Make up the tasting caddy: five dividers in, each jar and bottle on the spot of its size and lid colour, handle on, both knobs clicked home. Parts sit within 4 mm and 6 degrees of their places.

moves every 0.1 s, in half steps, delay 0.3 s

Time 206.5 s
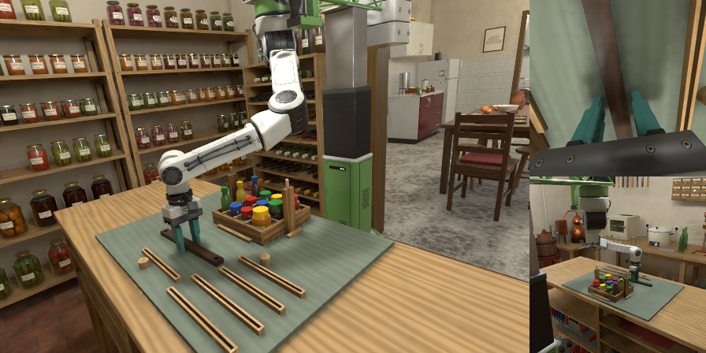C517 R440607438500600500430500428041e518522450

hold
R500498500
hold
hold
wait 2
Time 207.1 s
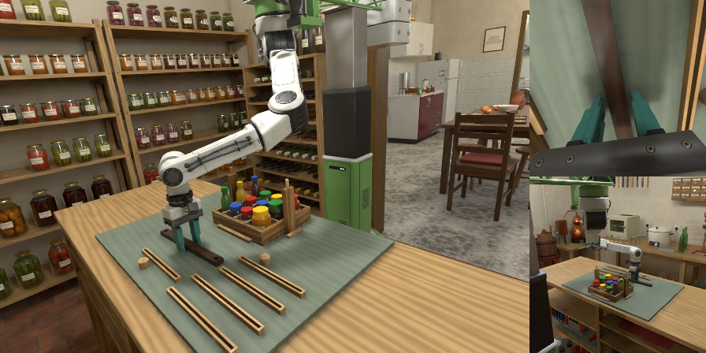C517 R440607438500600500430500428038e518521450

hold
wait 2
R500482500
R500460502
R505430503
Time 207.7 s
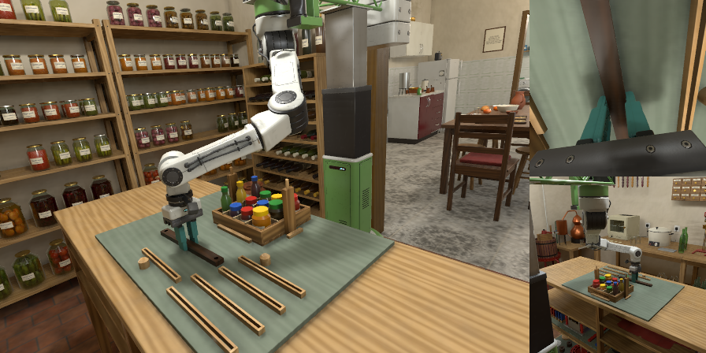C517 R440607438500600500430500428025e518521450

R510410506
R517398512e532452478
R527398518e540450480
R539404525e546454484
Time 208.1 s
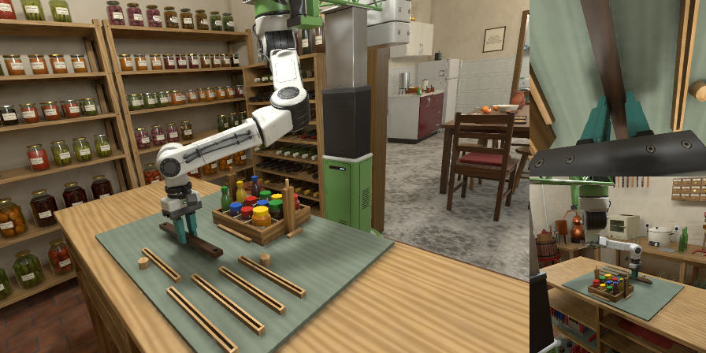C517 R441597438500600500430500428025e522516447

R549412531502502500500e553460491
R561422538e561464497
R571432544502504500500
R579446550
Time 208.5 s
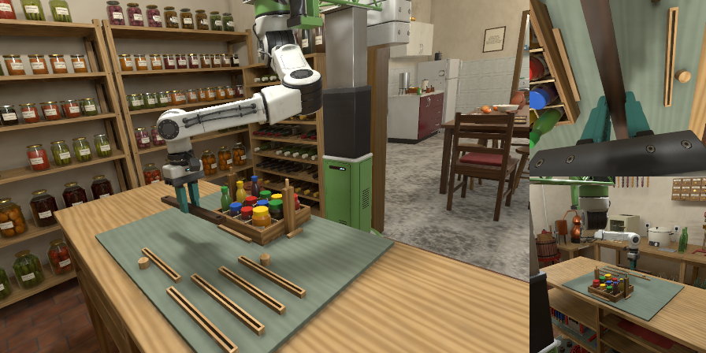C517 R448576442500600500430499428025e532506443

R581456554500504498500
R586468555500504498500
R588476556
R591486558502502500500e586488538
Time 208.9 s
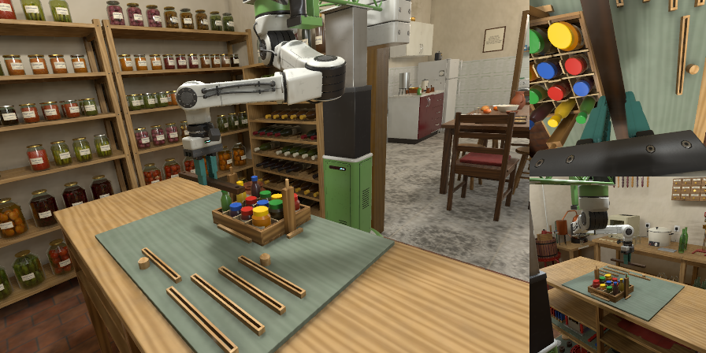C517 R463562452499600500429499430025e547501445

R586494557502504500500
R574506548
R556520535
R530530521
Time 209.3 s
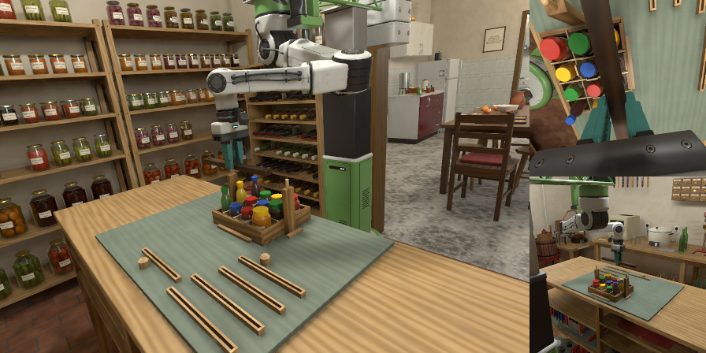C517 R482558464500600499427499432025e566499453

R511530510
R500520502
hold
hold
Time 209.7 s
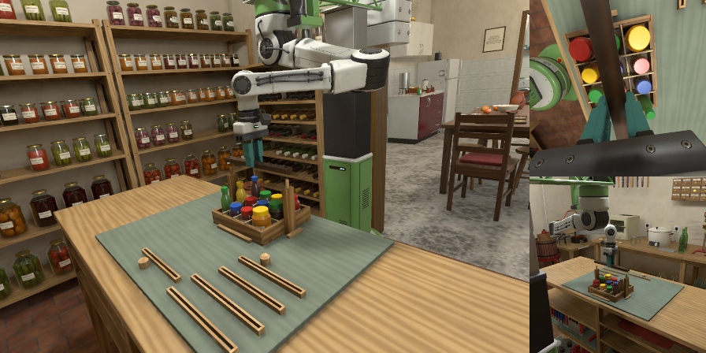C517 R491562470500600500426500432025e573501459

hold
R502500500
R502504500
R502508500
R500508500
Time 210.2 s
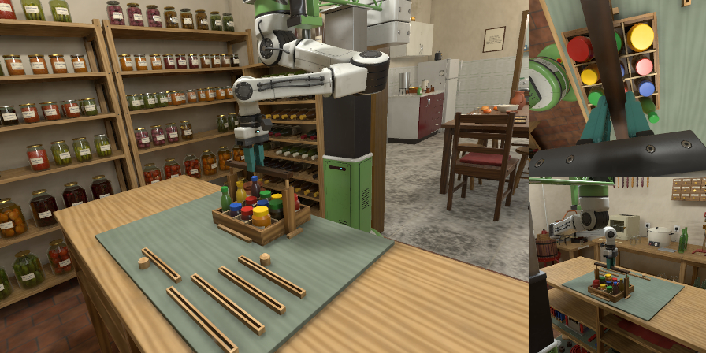C517 R491564470500600500426500432025e573501460

R500508500
R500510500
R500512500
R500512500
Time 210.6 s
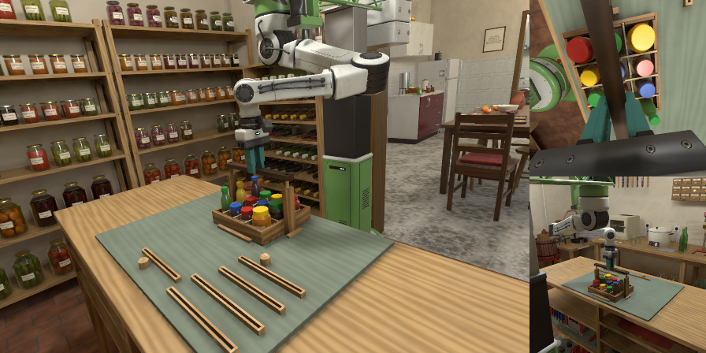C517 R492566470500600500426500432025e574502460

R500510500
R500510500
R500510500
R500510500
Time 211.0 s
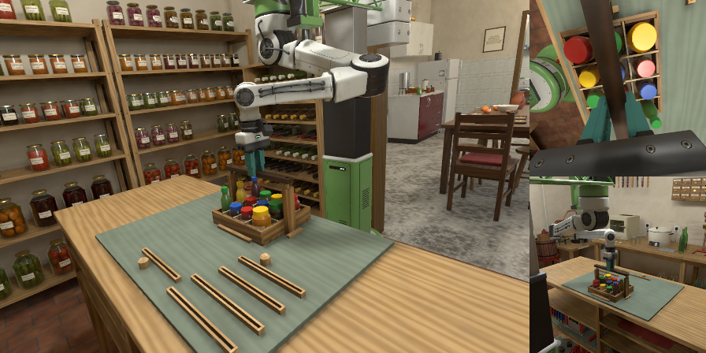C517 R491569470500600500426500432025e573503461

R500510500
R500510500
R502508500
R502506500
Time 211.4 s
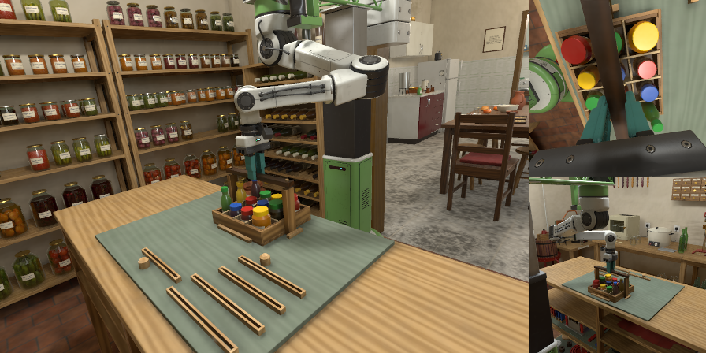C517 R491571470500600500426500432025e573505461

R500504500500500500510
R500502500500500500508
hold
hold
hold
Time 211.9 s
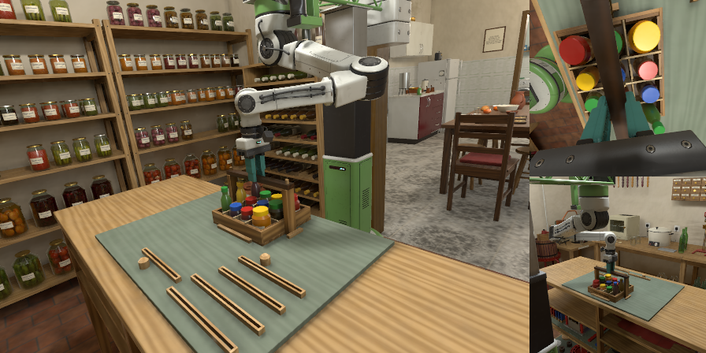C517 R492572470500600500426500432025e573505461

R500500500
hold
hold
hold
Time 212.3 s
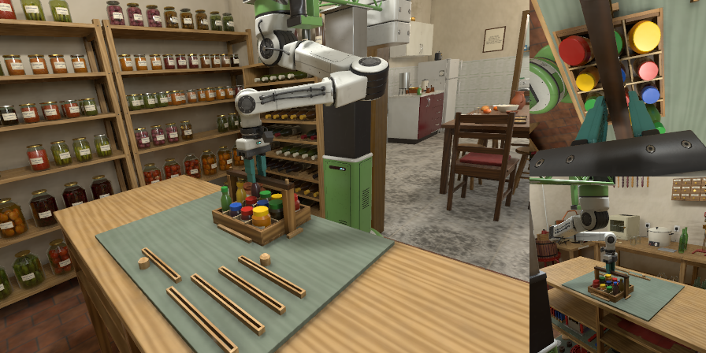C517 R492573470500600500426500432033e573505461

hold
R500480500
R501462496500498500508
R502456475500490500500
R502462450500476500500
R502478427500456500500
R505494414500440500500
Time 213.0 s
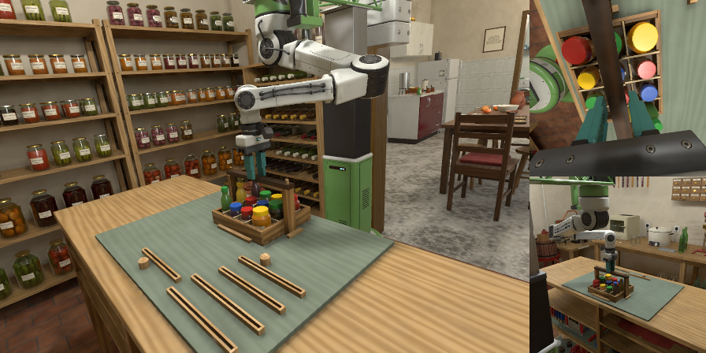C517 R492568469500600500427500431033e574502460

R506504416500434502500
R503506421500432500500
R502510427500430500500
R503512429500430500500
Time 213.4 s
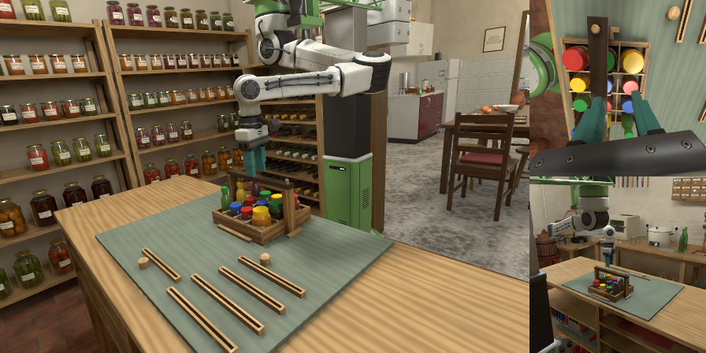C517 R492564453500600500455500411041e575503462

R505516429498432500500
R502520427498432500500e482516494
R504532425500432500500
R505542420500432500500
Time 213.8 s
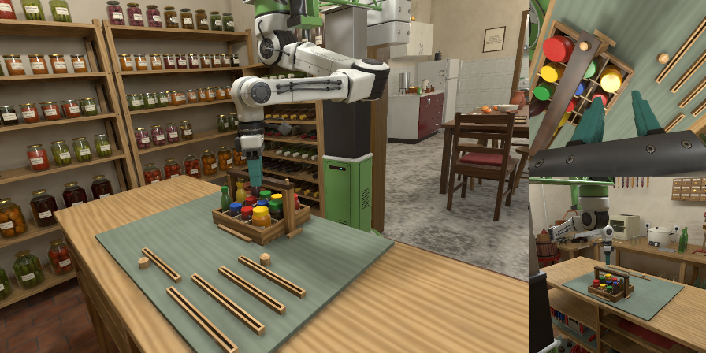C517 R493566437499600501505501400041e572508462

R503560423500440500500
R503576429498452499500
R501588446498470499500
R501590465498486500500e471532501
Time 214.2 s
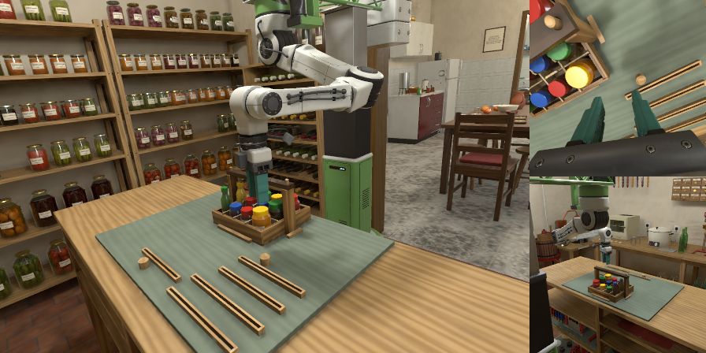C517 R494574421499600501552501415041e566513460

R502572483
R500548494
R500522498
R500506500
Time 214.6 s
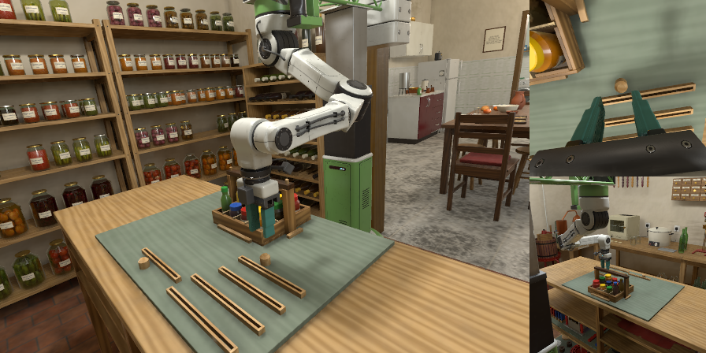C517 R495592411500600500568501427041e560520460

hold
hold
R500510500
R500524500500500498500
R500536500
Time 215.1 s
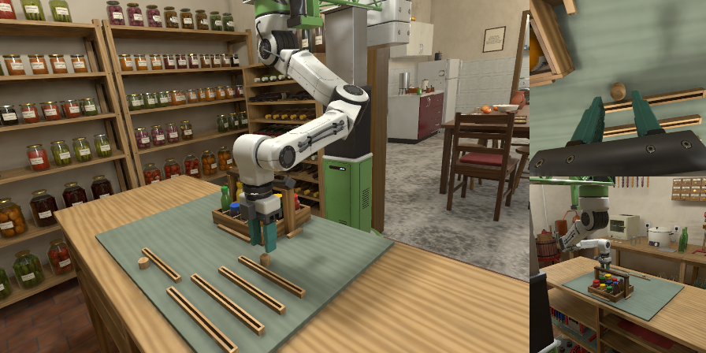C517 R495596410499600500568500426041e559522461

R500542500
R502538500
R500526502
R500512502
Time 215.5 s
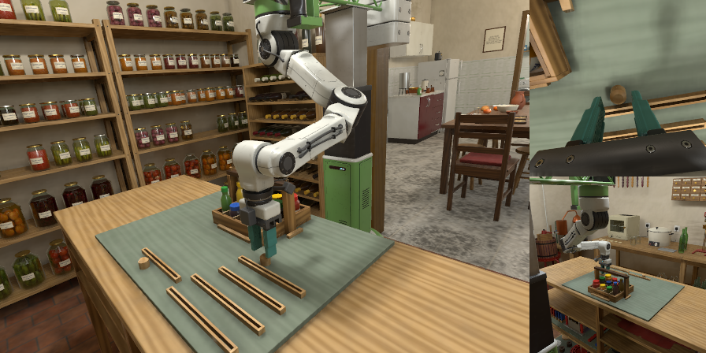C517 R495602410500600500568500426041e557524461

hold
hold
R500498500500500500460
hold
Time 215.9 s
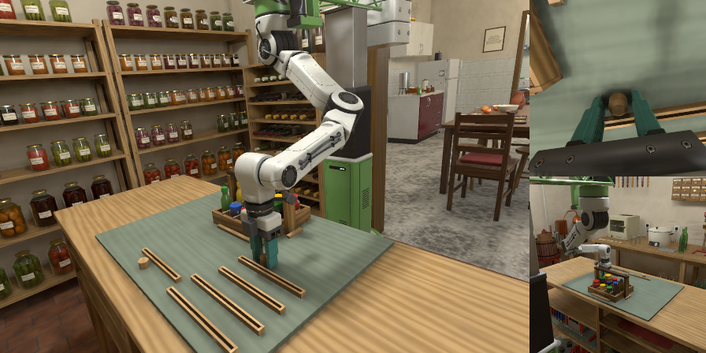C517 R495607410500600500568500426041e556526462

hold
R500500500
hold
hold
R500496500
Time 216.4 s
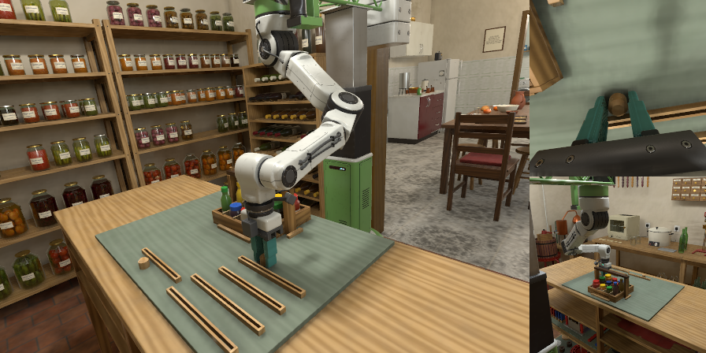C517 R495607410500600500568500426026e556526462

R500480500
R500456500
R501426504e522466488
R504402507e530454486
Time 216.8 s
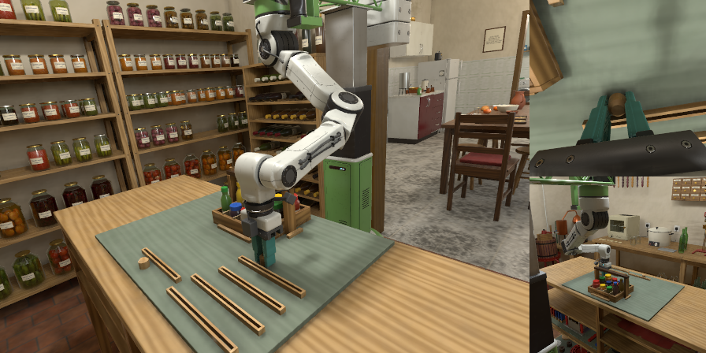C517 R495605410500600500568500426025e556526462

R507388513502504500500
R509386518502506500500
R513390528502512500500
R519394536500520500500e542450502
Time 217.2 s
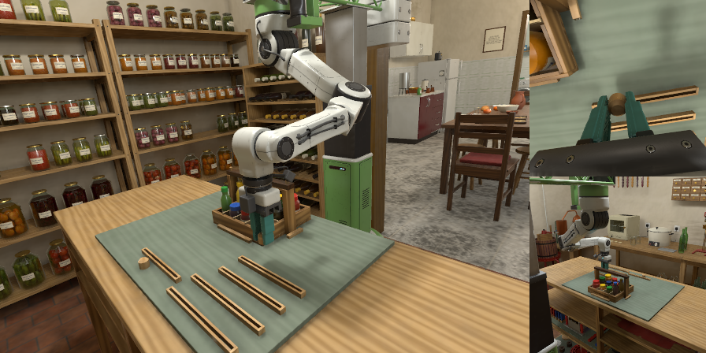C517 R495586412500600499567499426025e562517460

R524408546500528500500e545452507
R527424551502536500500e545458514
R528444553502540500500e542468518
R525458551502540500500
